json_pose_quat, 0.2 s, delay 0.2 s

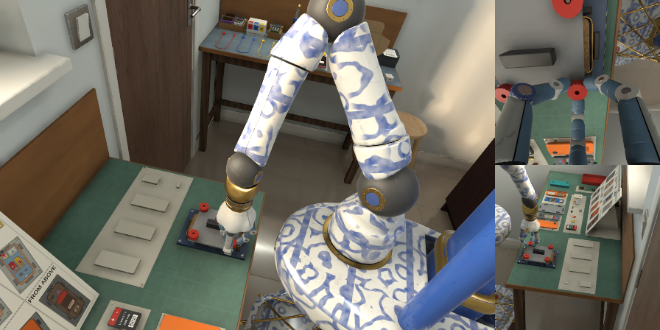R 335 66 48, 0 1 -100, -91 42 0, 20, tips 0 -19 146, 16 8 146, -15 10 146. Base. Camera 213 526 737, 18 -72 -66, -93 -35 13
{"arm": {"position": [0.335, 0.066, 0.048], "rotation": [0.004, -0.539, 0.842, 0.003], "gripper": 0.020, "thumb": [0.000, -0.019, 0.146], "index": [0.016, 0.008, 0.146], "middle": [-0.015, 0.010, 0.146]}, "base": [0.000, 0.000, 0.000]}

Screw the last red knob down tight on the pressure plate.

{"arm": {"position": [0.335, 0.066, 0.049], "rotation": [0.002, -0.141, 0.990, 0.003], "gripper": 0.005, "thumb": [0.000, -0.008, 0.141], "index": [0.001, 0.002, 0.139], "middle": [-0.002, 0.001, 0.138]}}
